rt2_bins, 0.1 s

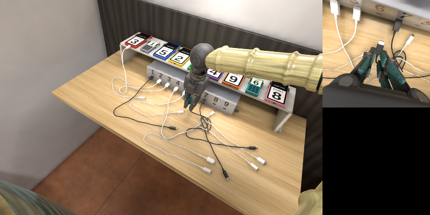R 712 -240 868, -1 0 -100, -43 -90 0, 15. Camera 146 -172 1427, 68 7 -73, 17 -98 6

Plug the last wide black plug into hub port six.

0 133 127 121 128 128 128 254
